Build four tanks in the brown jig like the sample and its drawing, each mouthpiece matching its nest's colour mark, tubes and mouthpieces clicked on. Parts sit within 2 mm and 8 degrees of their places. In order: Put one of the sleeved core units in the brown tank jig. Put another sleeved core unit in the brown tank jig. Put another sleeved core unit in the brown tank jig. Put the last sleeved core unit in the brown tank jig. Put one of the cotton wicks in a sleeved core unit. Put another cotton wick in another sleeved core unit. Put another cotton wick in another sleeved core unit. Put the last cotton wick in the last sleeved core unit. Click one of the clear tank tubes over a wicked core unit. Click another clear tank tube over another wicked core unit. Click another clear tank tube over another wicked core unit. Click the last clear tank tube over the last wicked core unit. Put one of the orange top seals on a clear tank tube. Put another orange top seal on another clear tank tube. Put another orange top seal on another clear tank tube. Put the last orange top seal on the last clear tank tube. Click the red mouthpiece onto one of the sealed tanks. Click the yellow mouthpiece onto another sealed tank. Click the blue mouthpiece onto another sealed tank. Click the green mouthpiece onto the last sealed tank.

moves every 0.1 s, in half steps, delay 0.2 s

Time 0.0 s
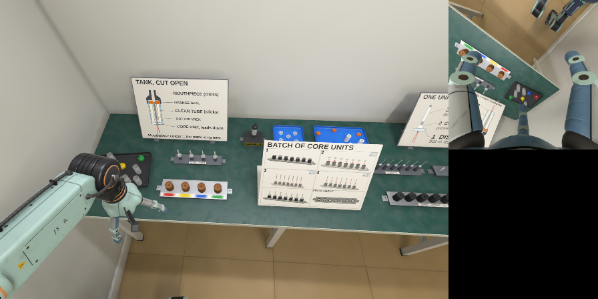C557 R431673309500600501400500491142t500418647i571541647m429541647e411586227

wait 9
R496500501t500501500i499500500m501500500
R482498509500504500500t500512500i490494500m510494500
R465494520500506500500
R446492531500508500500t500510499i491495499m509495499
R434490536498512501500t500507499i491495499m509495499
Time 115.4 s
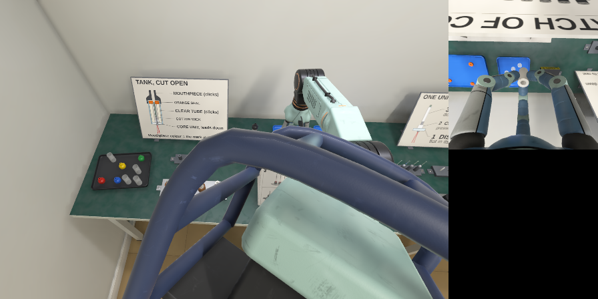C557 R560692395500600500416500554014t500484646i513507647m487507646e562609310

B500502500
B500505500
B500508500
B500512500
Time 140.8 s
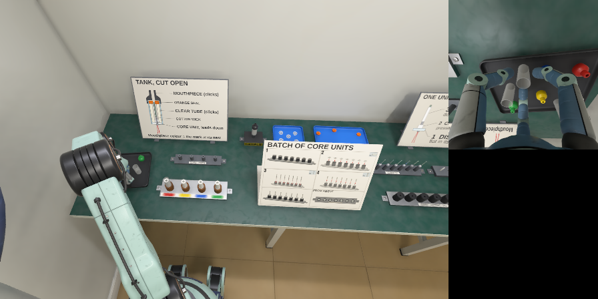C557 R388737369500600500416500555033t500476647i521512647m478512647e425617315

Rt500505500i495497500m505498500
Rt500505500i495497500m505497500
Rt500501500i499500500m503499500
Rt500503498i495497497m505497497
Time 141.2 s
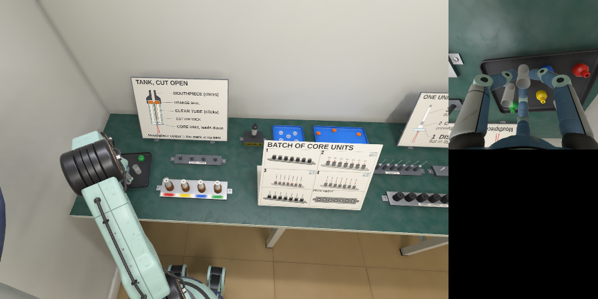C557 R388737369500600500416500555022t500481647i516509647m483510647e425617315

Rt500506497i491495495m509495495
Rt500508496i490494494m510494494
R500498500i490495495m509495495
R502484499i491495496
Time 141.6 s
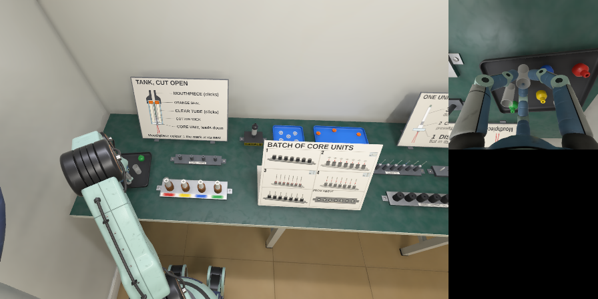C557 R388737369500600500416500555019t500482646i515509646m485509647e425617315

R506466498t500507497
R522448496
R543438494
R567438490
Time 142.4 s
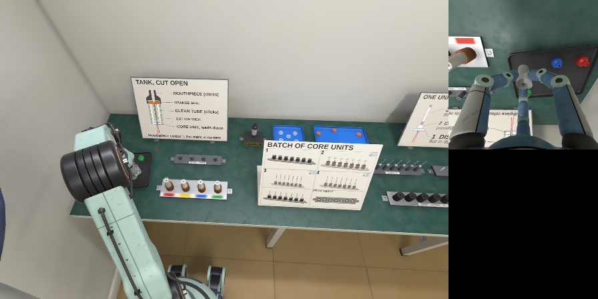C557 R404718367499600500416499555019t500482646i515509646m485509646e439603304

R598468487m510494495
R599474486
R601478485
R601484485
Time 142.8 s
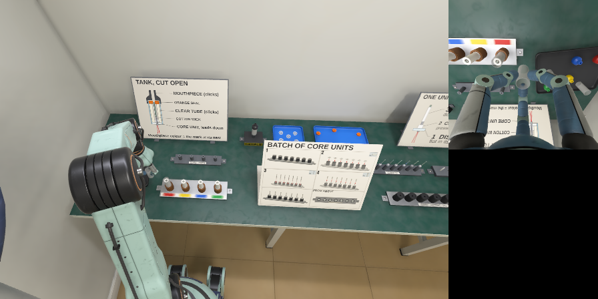C557 R426711363499600500416499555019t500482646i515509646m485508646e449596296

R598492487
R581506488
R561518492
R533520496
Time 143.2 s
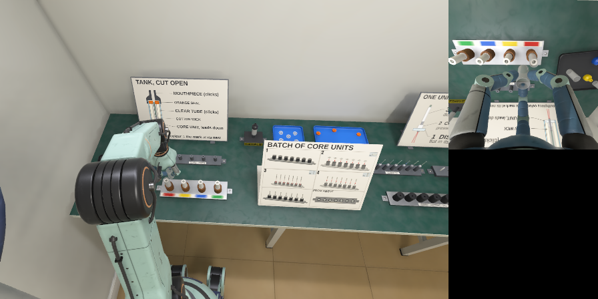C557 R447708360499600500416499555019t500482646i515509646m485508646e455594291

R510518498
R500514500
R500508500t500509496i490493495
hold
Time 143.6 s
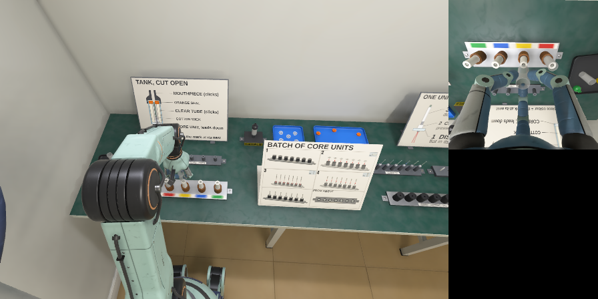C557 R453712360500600500416500555019t500482646i515509646m485508646e456594293

hold
hold
hold
hold
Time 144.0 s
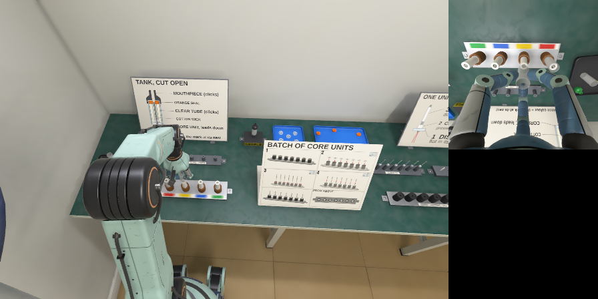C557 R454713360500600500416500555019t500482646i515508646m485509646e456594293

R497504499
R497510499497500499500
R497512499
R498510501
R500512500
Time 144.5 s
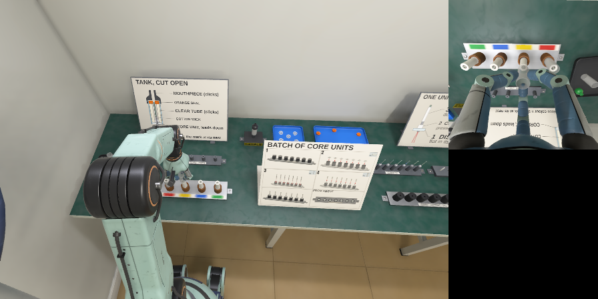C557 R453714359501600499416501555019t500482646i515508646m485509646e455595294

R500516500
R500514500
R500508500
R500504500
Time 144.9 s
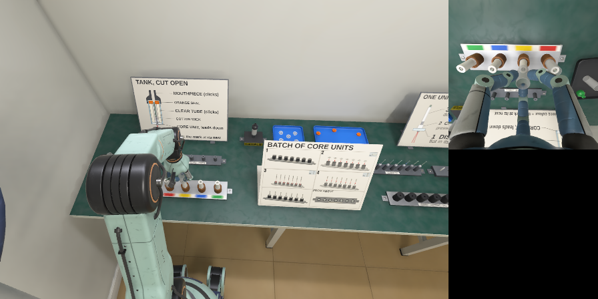C557 R453717359501600499416501555019t500482646i515508646m485509646e455596296

hold
hold
Rm509493496
R500500500
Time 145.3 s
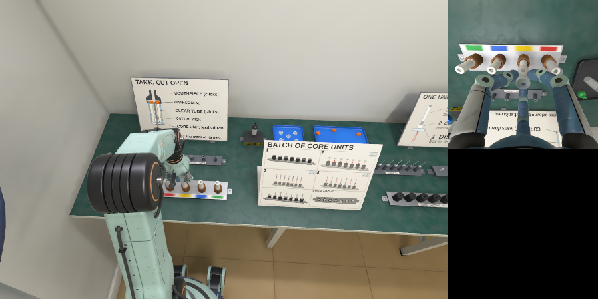C557 R453718359501600499416501555019t500482646i515508646m485509646e455596296

R500506500
R500514500
R500520500
R500526500
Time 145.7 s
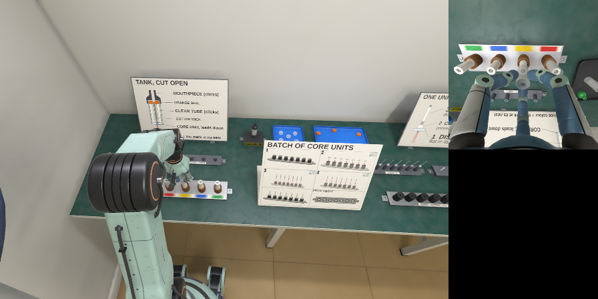C557 R453719359501600499416501555019t500482646i515508646m484508647e455597297

R500528500
R500526500
R500520500
R500514500
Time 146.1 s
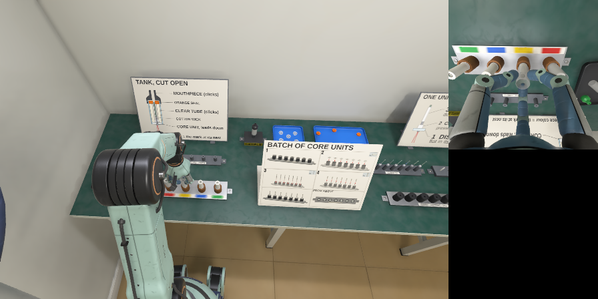C557 R453725360501600499416501555019t500482646i515508646m484508647e455599301

R500508500
R500506500
R500506500
hold
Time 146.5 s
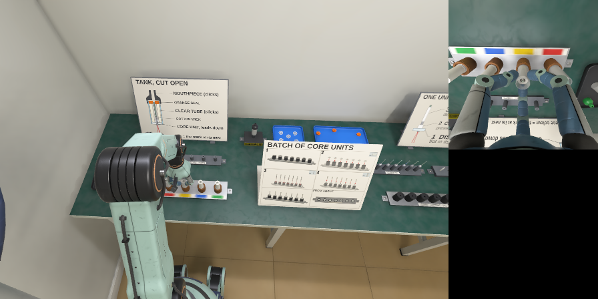C557 R453727359501600499416501555019t500482646i515508646m485508647e455600302

hold
R500500500
R500496500
R500496500
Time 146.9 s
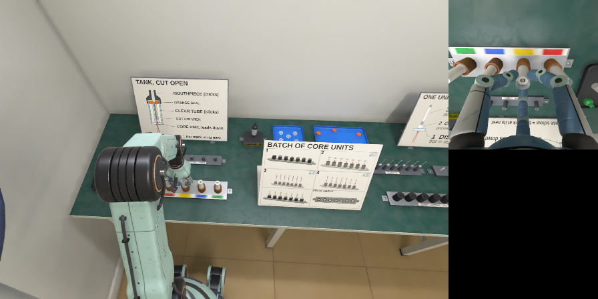C557 R453727359501600499416501555019t500482646i515508646m485508647e455600302

hold
R499502498
R499508498
hold
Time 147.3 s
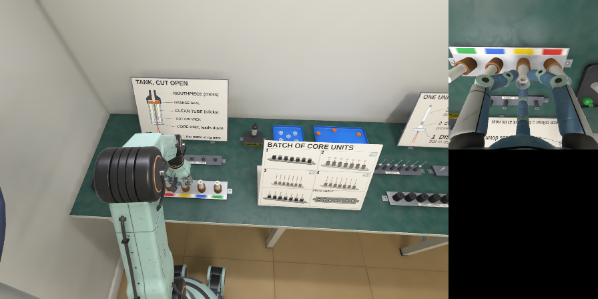C557 R453726359501600499416501555019t500482646i515508646m484508647e455599302

R500506500
hold
hold
Rt500512495i487492493m513492493
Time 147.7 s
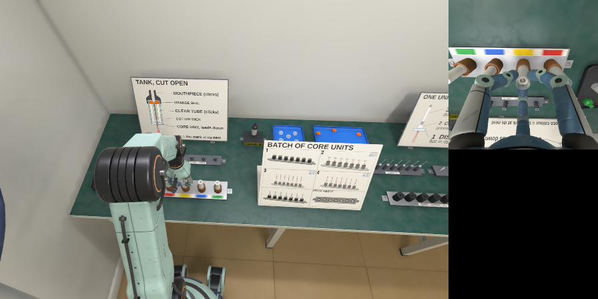C557 R453727359501600499416501555019t500482646i515508646m485508647e455600302

Rt500520489i477486485m523486485
R501510502t500527483i470482476m530482476
R501514502i470482476m530482476
R500514500t500526484
R500516500i470483477
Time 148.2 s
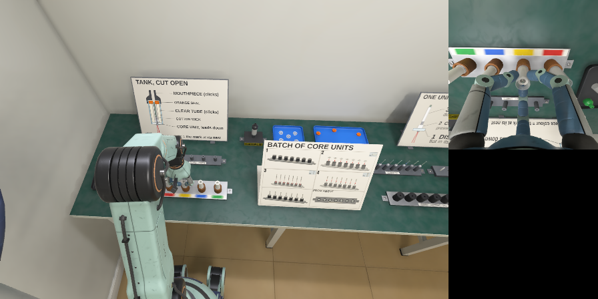C557 R453727359501600499416501555017t500483646i514507645m486508645e455600302

Rm529481478
R498516501t500525485i469484476m530482477
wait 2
R501512502
R501506502
R500500500
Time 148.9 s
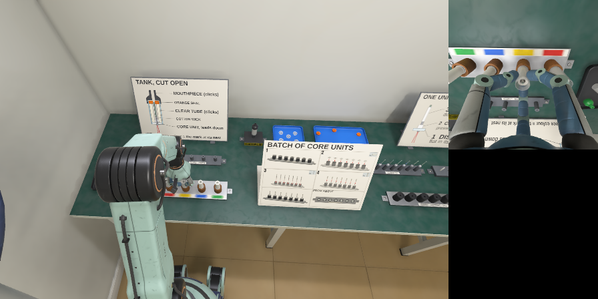C557 R453728359501600499416501555017t500483645i514507645m486508645e455600302

R500496500
R500494500
R500492500
hold
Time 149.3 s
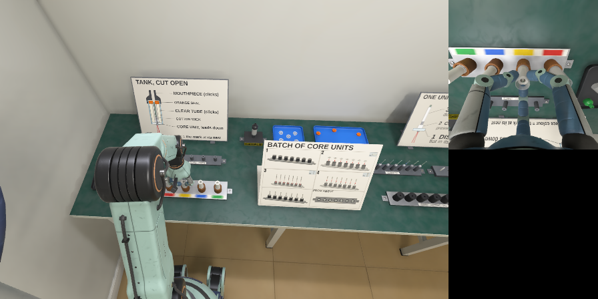C557 R453727359501600499416501555017t500483645i514507645m486508645e455599302

hold
hold
hold
hold
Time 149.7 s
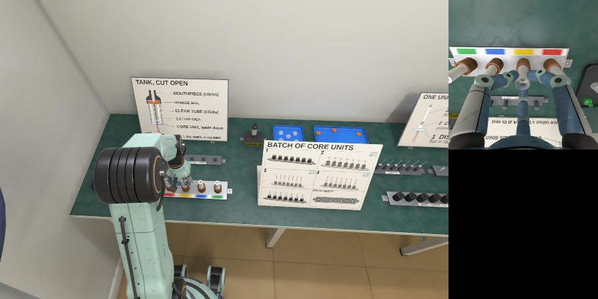C557 R453726359501600499416501555017t500483645i514507645m486508645e455599301

R500484500
R500470500
R500464500
R500464500
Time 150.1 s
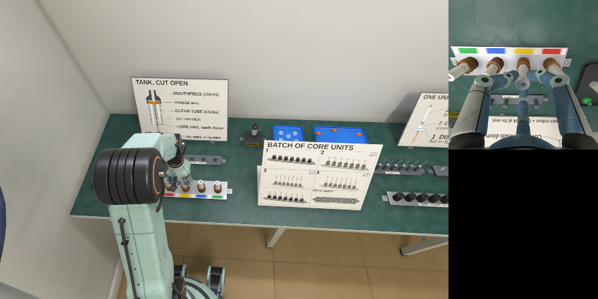C557 R453723359501600499416501555017t500483645i514507645m486508645e455598299

R500464500
R500468500
R501476502
R501486502
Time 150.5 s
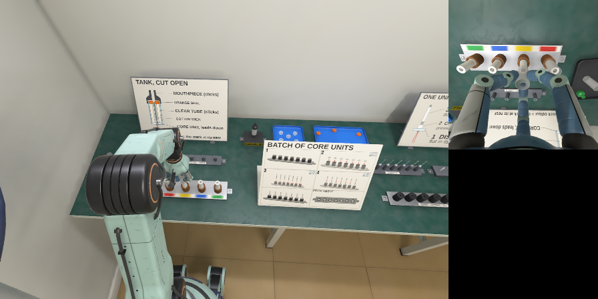C557 R453715359501600499416501555017t500483645i514507645m486508645e455595294

R500492500
hold
R500498500m531482475
hold
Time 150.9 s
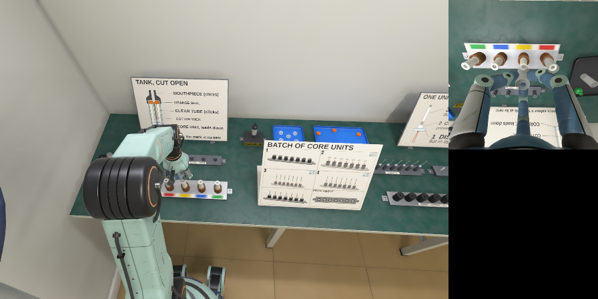C557 R453713359501600499416501555017t500483645i514507645m486508645e455595293

hold
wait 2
R498506501501500497500
R498512501
R498512501
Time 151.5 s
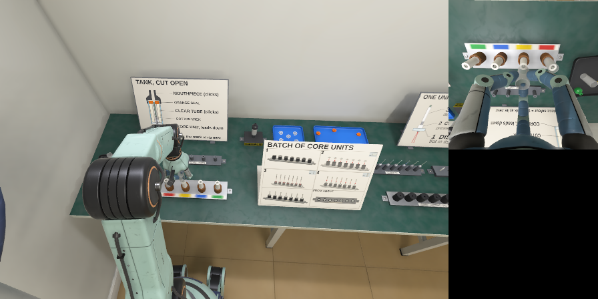C557 R453713359501600499416502555017t500483645i514507645m486508645e455595293

R500512500
R500514500
R500516500
R500516500
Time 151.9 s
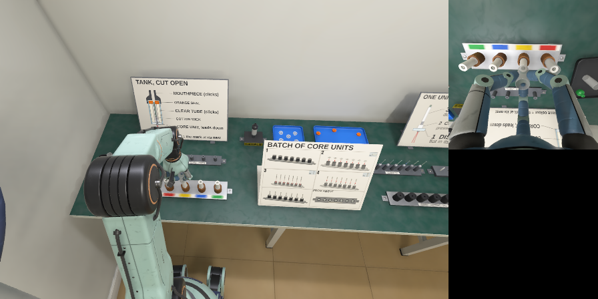C557 R453716359502600499416502555017t500483645i514507645m486508645e455596295

R500510500
R500504500
hold
hold
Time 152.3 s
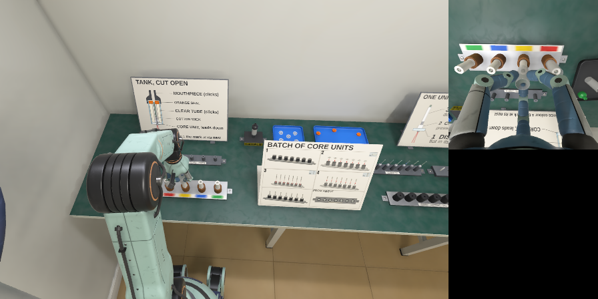C557 R453718359502600499416502555017t500483645i514507645m486508645e455596296

R500508500
R501514502
R501520502
R500526500
R500528500
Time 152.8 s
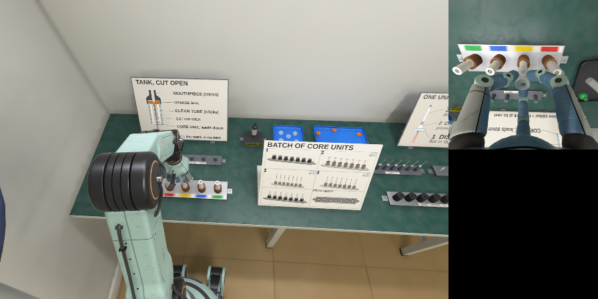C557 R453720360502600499416502555017t500483645i514507645m486508645e455597298

R500526500
R500520500
R499514498
R500510500
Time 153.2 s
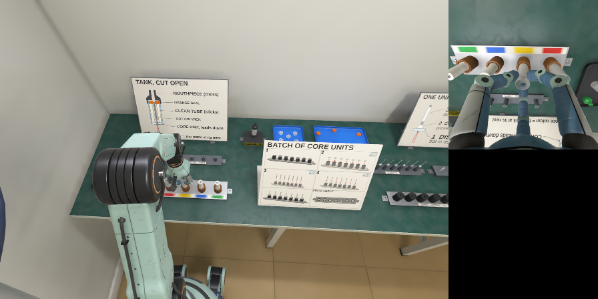C557 R453726360502600499416502555017t500483645i514507645m486508645e455600302

R500506500
hold
hold
R500502500
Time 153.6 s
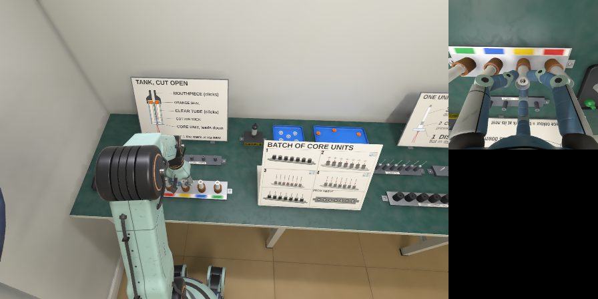C557 R453728360502600499416502555017t500483645i514507645m486509645e455600303

hold
R500506500
R500510500
R500516500
R500520500
R500520500m530482477
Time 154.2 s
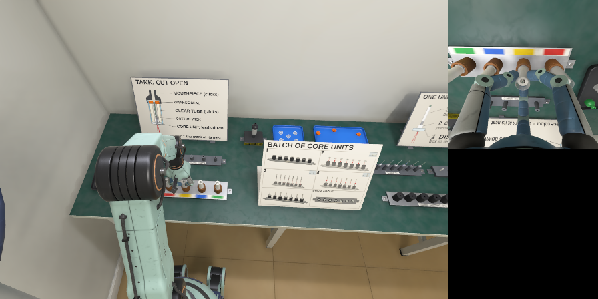C557 R453728360502600500416502555017t500483645i514507645m486509645e455600303

hold
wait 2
R500510500
R500502500
R500498500
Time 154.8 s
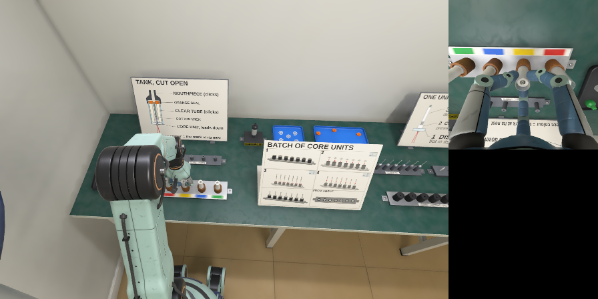C557 R453729360502600500416502555017t500483645i514507645m486509645e455600303

R500492500
R500490500
R500492500
R500496500
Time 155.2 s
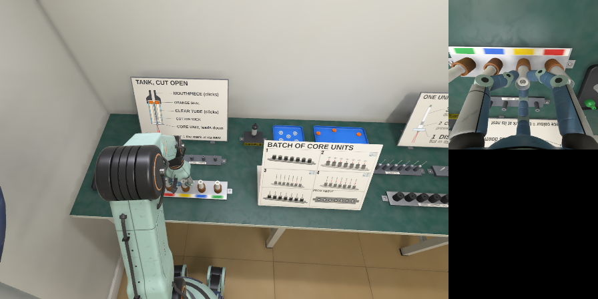C557 R453727360502600499416502555017t500483645i514507645m486509645e455600302

R500498500
hold
hold
hold
R500504500
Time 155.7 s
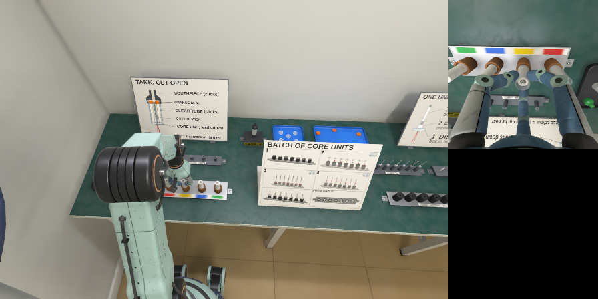C557 R453727360502600499416502555017t500483645i514507645m486509645e455600302

R500508500
R500510500
R500508500
hold
hold
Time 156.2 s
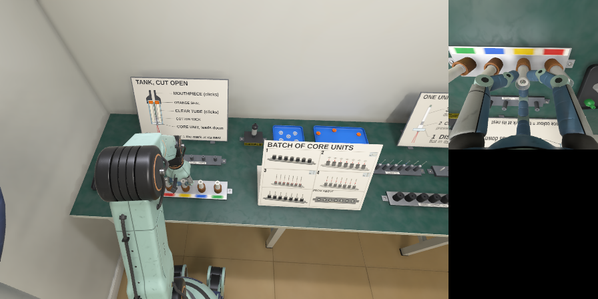C557 R453728360502600499416502555017t500483645i514507645m486509645e455600303

Rt500519490i476487484m524485483
Rt500507497i491495496m509495496
Rt500499500i501500500m499500500
Rt500497500i502501500m498501500
Rt500495500i503502500m496502500
Rt500492500i507505500m493504500
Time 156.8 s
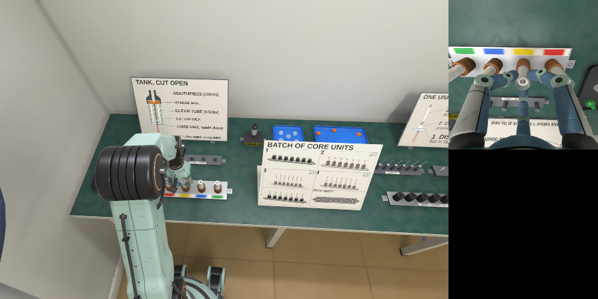C557 R453728360502600500416502555021t500481646i516508646m484510646e455600303

Rt500494501m493504501
Ri505504501m495502501
R500496500
R500478500
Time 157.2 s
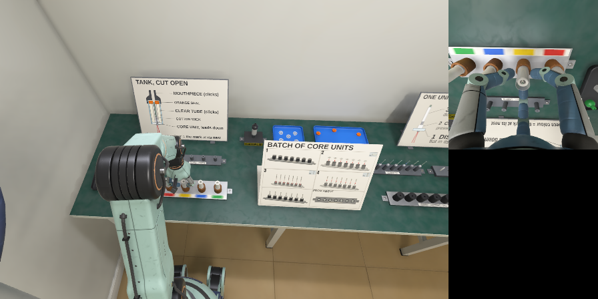C557 R453729360502600499416502555036t500474646i522512646m478513646e455600303

R494458502
R470448511
R444450521
R420468532
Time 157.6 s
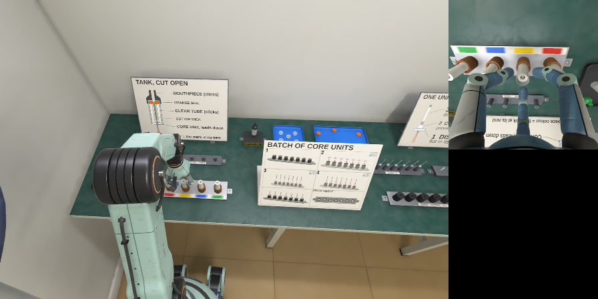C557 R452722360502600500416502555038t500473647i523513647m477513647e454598299

R407486537
R402498539501500502500
R399506538
R401512538
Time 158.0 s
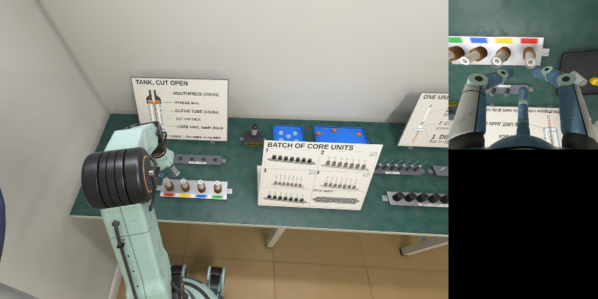C557 R434716367502600499416502555038t500473647i523513647m477513647e448600302

R401516538
R405522536
R408528535501500504500
R426536530
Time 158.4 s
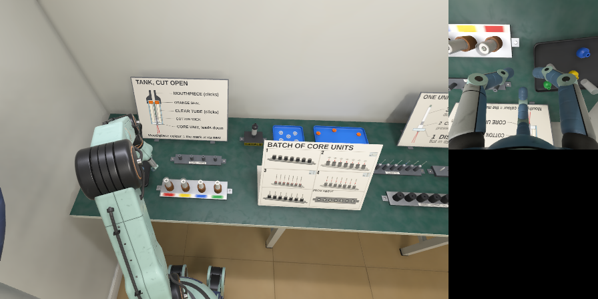C557 R412719375502600499416502555038t500473647i523514647m477513647e438608311

R448540522
R474532510
R493522503
R500514500
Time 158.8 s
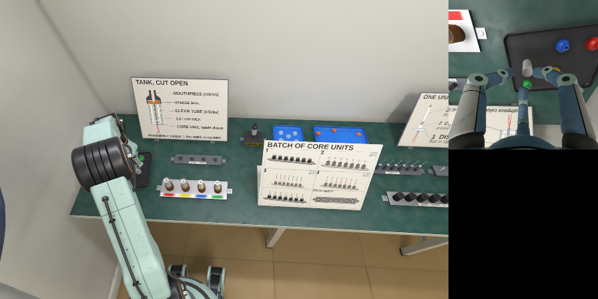C557 R397727381501600499416501555038t500473647i523514647m477513647e431616317

hold
R500502500
hold
hold
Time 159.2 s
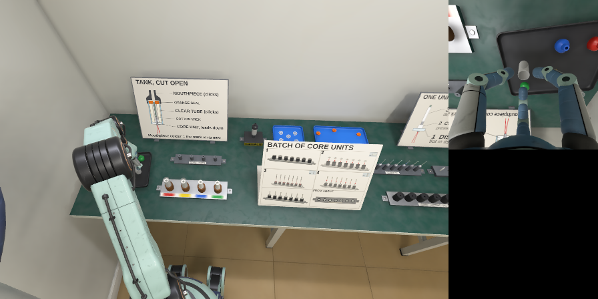C557 R397729381500600500416500555038t500473647i523514647m477513647e430617318

hold
R501504504
R500508506
R500512504
R500516500
R500522500
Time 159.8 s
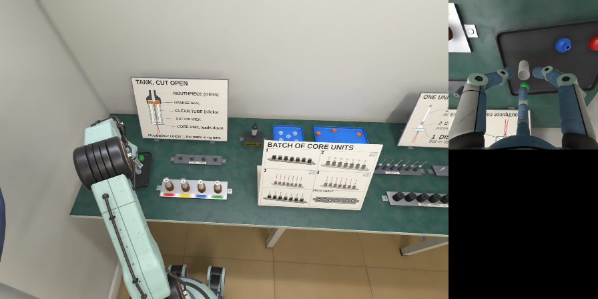C557 R397730381500600500416500555038t500473647i523514647m477513647e430618319

R500526500
R500522500
R500514500
R500508500
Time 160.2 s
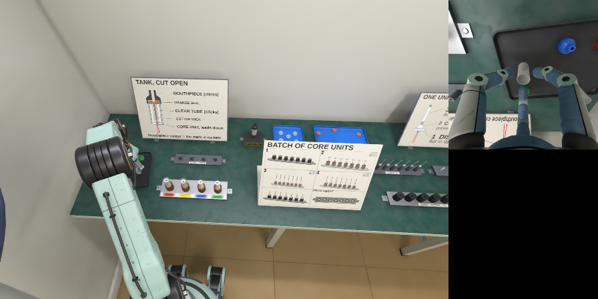C557 R397735381500600500416500555038t500473647i523514647m477513647e429620320

R502506499
hold
hold
hold
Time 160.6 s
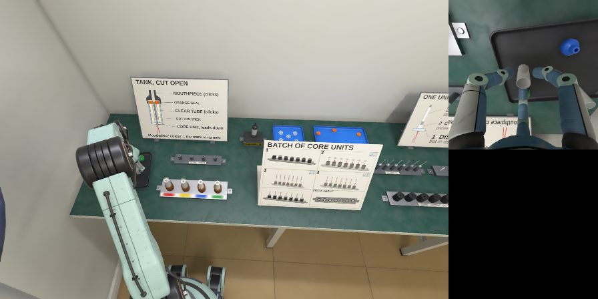C557 R397737381500600500416500555038t500473647i523514647m477513647e429621321

Rt500505500i496498500m505497500
hold
Rt500505500i496497500m505497500
Rt500505500i496497500m505497500
Rt500505500i496497500m505497500
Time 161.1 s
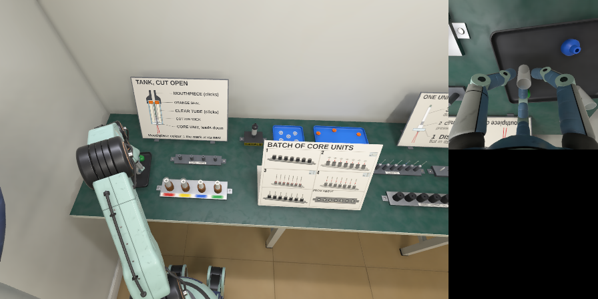C557 R397737381500600500416500555028t500478647i520512647m481511647e429621321

Rt500505500i495498500m505497500
Ri498499500m503499500
Rt500503498i495498497m505497497
Rt500506496i491495495m509495494
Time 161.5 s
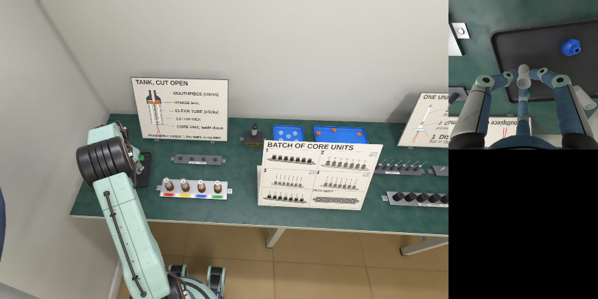C557 R397737381500600500416500555021t500482647i517510647m484509648e429621321

Rt500509496i488493494m512493493
R500492500i489494495
R500476500
R511456496t500508496
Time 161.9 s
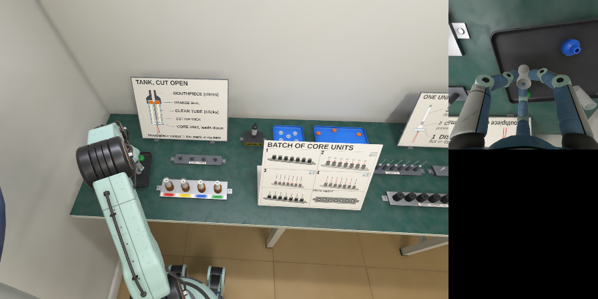C557 R397736381500600500416500555019t500483646i516509646m486508646e429621320

R531440491i490493495
R554436484
R572440477
R584448473
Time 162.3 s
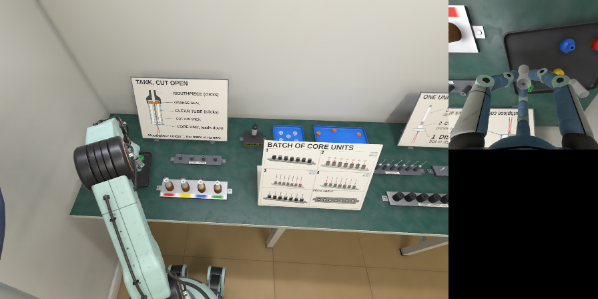C557 R404725379500600500416500555019t500483646i516509646m486508646e434613315

R588456473
R592462472
R596466470m510495495
R596472470
